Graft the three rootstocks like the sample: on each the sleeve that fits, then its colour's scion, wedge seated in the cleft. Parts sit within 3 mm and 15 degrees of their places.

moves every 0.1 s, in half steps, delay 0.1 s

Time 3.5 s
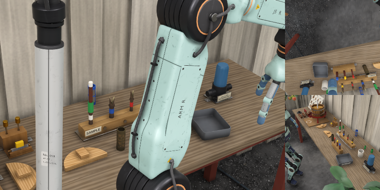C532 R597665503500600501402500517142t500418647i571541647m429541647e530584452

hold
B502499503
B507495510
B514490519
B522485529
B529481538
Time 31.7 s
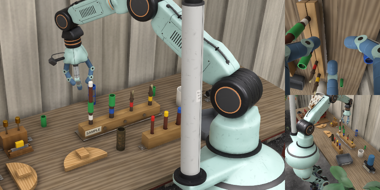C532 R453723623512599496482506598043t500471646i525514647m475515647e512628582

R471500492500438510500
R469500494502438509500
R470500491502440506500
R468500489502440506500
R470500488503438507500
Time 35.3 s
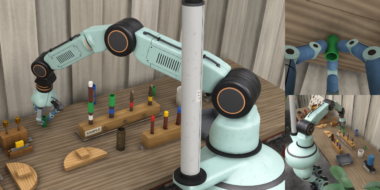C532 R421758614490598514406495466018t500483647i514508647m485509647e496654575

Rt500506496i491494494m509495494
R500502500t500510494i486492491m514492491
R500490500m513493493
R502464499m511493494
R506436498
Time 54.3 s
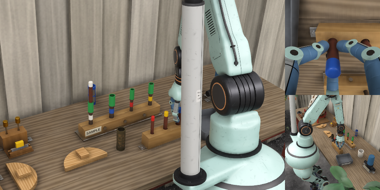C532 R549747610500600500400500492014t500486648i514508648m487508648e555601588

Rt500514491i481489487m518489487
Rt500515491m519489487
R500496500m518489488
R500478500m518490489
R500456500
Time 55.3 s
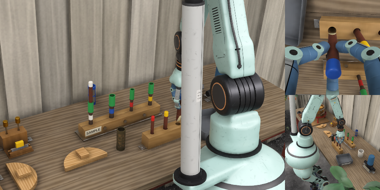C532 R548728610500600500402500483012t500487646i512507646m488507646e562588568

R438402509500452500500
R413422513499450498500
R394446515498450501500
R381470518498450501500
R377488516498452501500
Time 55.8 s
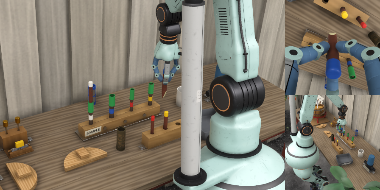C532 R526707613500600500420500441012t500487646i512507646m488507646e560586561

R376498517498452501500
R377502516501452502500
R382504515501454502500
R398506513500458503500
R425514512500468503500
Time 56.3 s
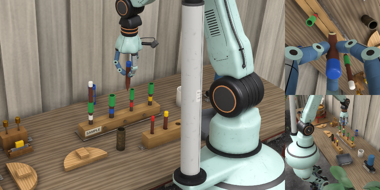C532 R493706617501600500454501411012t500487646i512507646m488507646e544595570

R455518508500480503500
R480514503
R494506499500498500500
hold
hold
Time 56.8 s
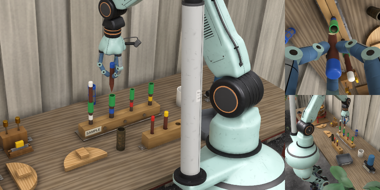C532 R485709619501600500466500406012t500487646i512507646m488507646e539598573

hold
R503504500
R502508499
R502510499
R502510499
R503510498497500500500
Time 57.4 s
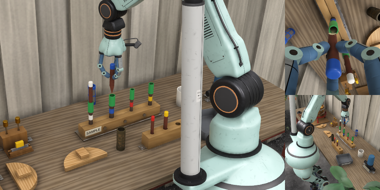C532 R485710618500600500466500406012t500487646i512507646m488507646e539598573

R503512498
R500512500
R500510500
R500510500
R500510500
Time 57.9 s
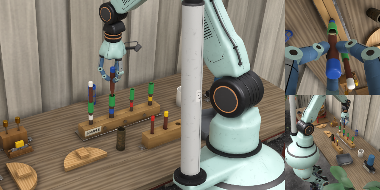C532 R485713618501600499466499406012t500487646i512507646m488507646e538600574

R500510500
R500512500
R500512500
R500510500
R500510500
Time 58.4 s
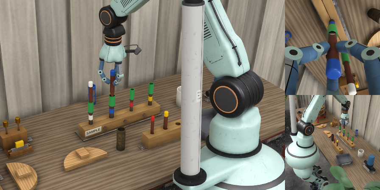C532 R485717618501600499466499406012t500487646i512507646m488507646e537601575

R500512500t500514493i481489488
R500512500
R500510500
R500510500
R500510500
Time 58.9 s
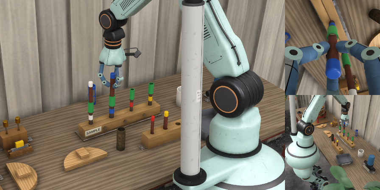C532 R485720618500600499465499406012t500486646i512507646m488507646e536602576

R500512500
R502512499
R500508500
R500504500
R500500500
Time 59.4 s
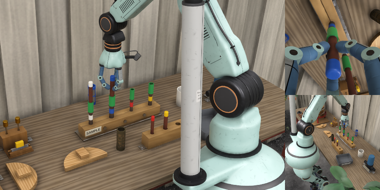C532 R485722618500600499465499406012t500487646i512507646m488507646e535603577

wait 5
Rt500513493i482490488m518491489
Rt500506497i491495495m509496495
Rt500499500i500500501m499500500
Rt500498500i502501500m498501500
Rt500496500i504502500m497502500
Rt500496500m497502500
hold
Rt500498500m498501500
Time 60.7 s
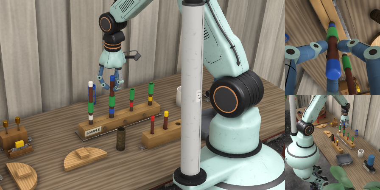C532 R485722618501600499465499406021t500481646i516509646m484509646e535603577

hold
R500486500t500494500i505503500m495503500
R500464500
R500446500t500496500
R500436500
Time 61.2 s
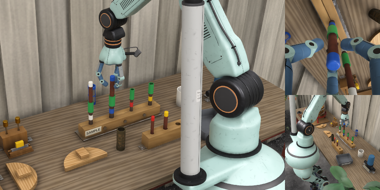C532 R485715618500600499466499406033t500475647i521512646m479512646e538600574

R511440494500508500500
R527444483500520500500
R555460466502536499500
R584480448502552499500
R601496437500562500500
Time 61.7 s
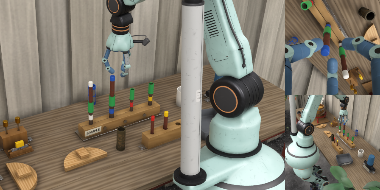C532 R497703611500600500442500418034t500475646i521512646m478512647e550590564

R602508436500564500500
R595532439499562498500
R583560447499562498500
R561584461499562498500
R537596476500556500500
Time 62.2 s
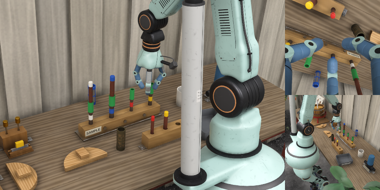C532 R520715596500600500406500465034t500475646i522512646m478512647e559585558

R520586487500546500500
R508562494500532500500
R502536499500518500500
R500514500500508500500
hold
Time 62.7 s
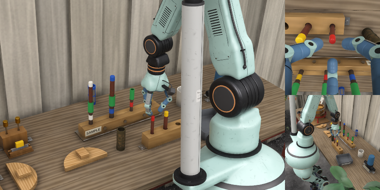C532 R523730594500600500400500492034t500475646i522512646m478512647e552590566

hold
R502516496t500502500i499499500m501500500
R507534492t500504499i495497498m505497498
R505544493t500504500i496498500m504498500
R502546496t500504500i497498500
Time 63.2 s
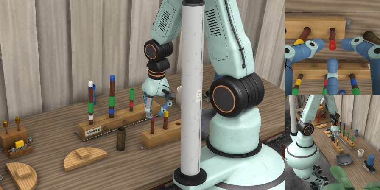C532 R524736593500600500400500492027t500478646i518511646m482511646e548593570

R500546500t500504501i498499501m502499501
R500544500t500503499i496498499m504498499
R500540500t500509496i488493494m512493494
R500530500t500502499i498499499m502499499
R500518500t500504499i496497498m505497498
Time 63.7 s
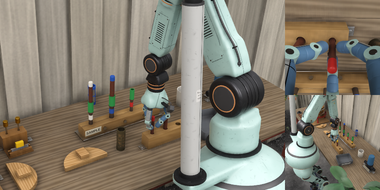C532 R524747593500600500400500492010t500486644i511506643m489506643e540601578

Rt500498501i502501502m498501502
Rt500504499i494497498m506496498
Rt500509495i488493493m512493493
Rt500511494i486492491m514492491
R500496500t500511495i487492492m513493492
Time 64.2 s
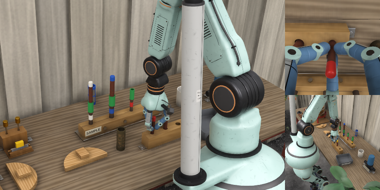C532 R524748593500600500400500492006t500488644i509505643m491505643e540601579

R500476500
R500456500
R500442500500498500500
R500436500500492500500
R498426504500472500500
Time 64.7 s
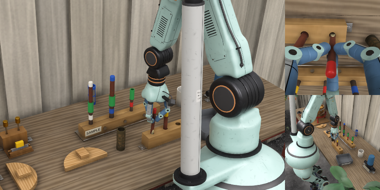C532 R524736593500600500401500489006t500488644i509505644m491505644e548593570

R496418508500450500500
R493418513499440498500
R489420522500438497500
R480426536500438500500
R473438550500438500500
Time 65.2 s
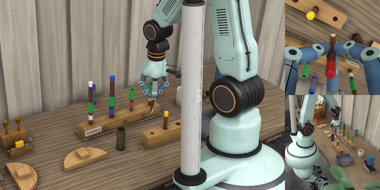C532 R521713598500600500420500439006t500488644i509505644m491505644e560585557

R467454562499436498500
R464472570499438498500
R460488575500438500500
R459498577501438502500
R457502578501436502500
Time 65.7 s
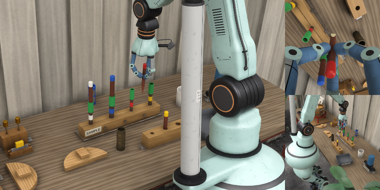C532 R511706617500600500468500405006t500488644i509505644m491505644e554589566

R459506574500438500500
R471512557502452499500
R482516538503466500500
R491512517501480502500
R497506505
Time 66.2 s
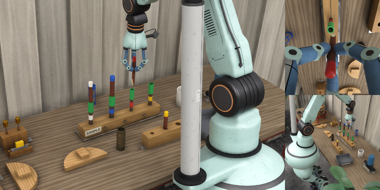C532 R504709631500600500508500400006t500488644i509505644m491505644e547596576

hold
hold
hold
R499502498503500500500
R499506498
R502510499504498499500
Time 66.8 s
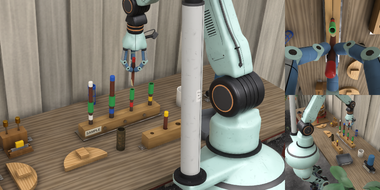C532 R504710631500600501508501400006t500488644i509505644m491505644e547596575

R500512500504496499500
R499512498506496501500
R500512500
R500510500503500500500
R500510500
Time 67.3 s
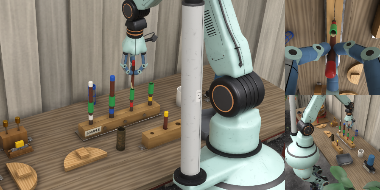C532 R504713631500600505511505401006t500488644i509505644m491505644e547596575

R500510500
R500512500
R500512500
R500512500
R502512499
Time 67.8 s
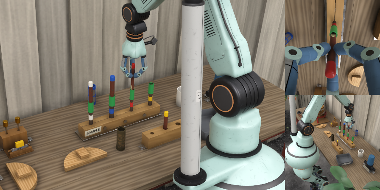C532 R504716631500600505511505401006t500488644i509505644m491505644e546597577

R502510499
R500510500
R500512500t500511494m512492493
R500512500
R500510500
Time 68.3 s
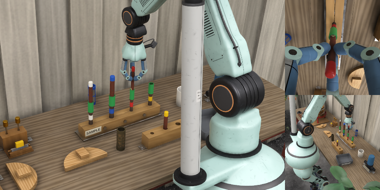C532 R504719630500600505511505401006t500488644i509505644m491505644e544598578

R500510500
R500512500
R500512500
R500512500
R500508500
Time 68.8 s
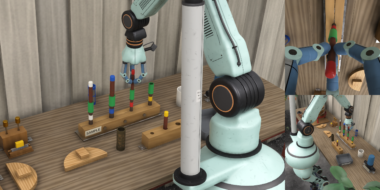C532 R504722630500600505511505401006t500488644i509505644m491505644e543600579

hold
R500500500
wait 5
Rt500507497i493495496m507495496
Rt500501499i499499499m501499499
R500492500t500498500i501501500m499501500
R500474500t500496500i503502500m497502500
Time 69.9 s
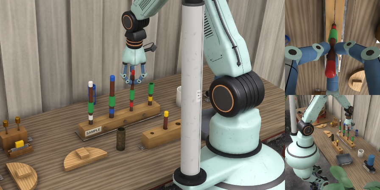C532 R504722630500600505511505401009t500486645i510506644m490506644e544599579

R500454500t500492500i507504500m492505500
R500442500t500489501i511506502m489506502
R503440498500504500500
R511444491500516500500t500495501i506504502m494503502
R525452480498532501500t500498501i503502501m497502501
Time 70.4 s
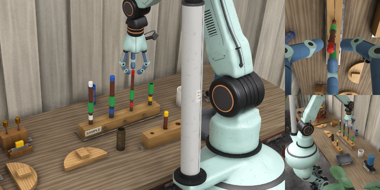C532 R505707630500600506505506400033t500475646i521512646m479512646e549594572

R542472463497546502500
R554488452497554502500
R558496448498560501500
R560500447498560501500
R558506448497558502500
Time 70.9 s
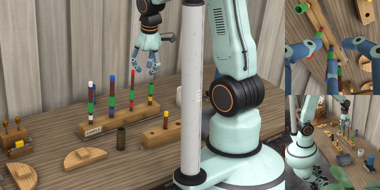C532 R519703617500600504456504410036t500474647i522513646m478513646e560586561

R557514452496558501500
R553528455497560500500
R546544458497560500500
R537558466497560500500
R527566476498558501500
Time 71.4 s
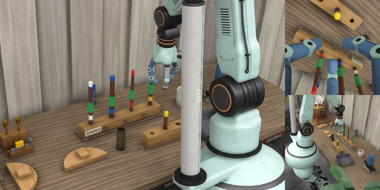C532 R532713605500600502414501448036t500474647i522513646m478513646e563585557

R519574485498558501500
R511570491497554500500
R506556495497544500500
R502536499500528500500
R502516499500512500500
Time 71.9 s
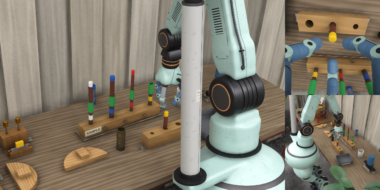C532 R535729603500600500400500490036t500474647i522513646m478513646e556590569

R499504498
R500500500500500500500
R500500500
R502506499t500501500m501499500
R503522495t500506498i494496498m507496497
R505536493t500505500i497498500m504498500
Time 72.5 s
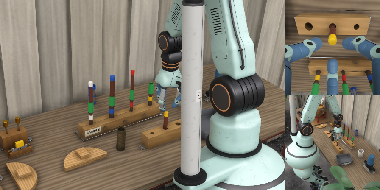C532 R536731602500600500400500491035t500474646i522513646m478513646e555591571

R503542495i497498501m503498501
R502546496t500502501i498499501m501499501
R502546499t500503499i496498499m504498499
R500542500t500501500i498499500m501499500
R500536500t500503499i495497498m505497498
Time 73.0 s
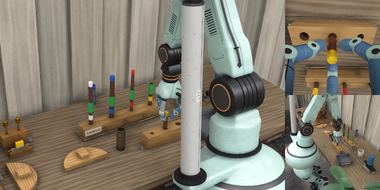C532 R536743601500600500400500491022t500481646i517510646m484509646e549598581

R500526500t500501501i499500501m501500501
R500512500t500504501i497498501m503498501
R500504500i498499501m502499501
Rt500505500i496498500m504498500
Rt500506500i495497500m505497500
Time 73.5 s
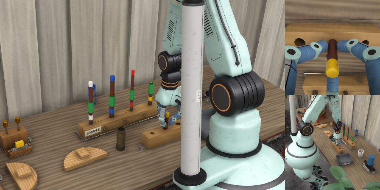C532 R536747602500600500400500491015t500484647i513508647m487508647e547601584

Rt500506500
Rt500504498i495497497m505497497
Rt500509494i488493492m512493492
Rt500514491i481489487m519489487
Rt500515491
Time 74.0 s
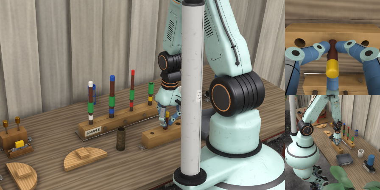C532 R536747602500600500400500491009t500487647i511507646m489506646e547601584

R500492500t500514492
R500472500
R500452500t500513493
R500442500
R498434501500508500500
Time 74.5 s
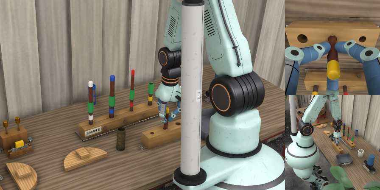C532 R536740602500600500400500491009t500488646i511507646m489506646e552595576

R498422504500526500500
R497410512500542500500
R491402527500552500500
R485404548500558500500
R476422573499560498500
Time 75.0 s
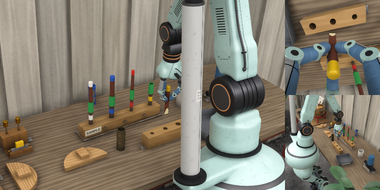C532 R535716606500600501403499525009t500488646i511507646m489506646e563585559

R470446593499560498500
R465474607500562500500
R464494608500560500500
R464502603500554500500
R472508587503546500500
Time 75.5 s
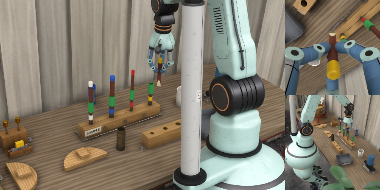C532 R526706632500600499432501573009t500488646i511507646m489506646e556592573

R482514561503534500500
R491516533503522500500
R496510514
R497504502
hold
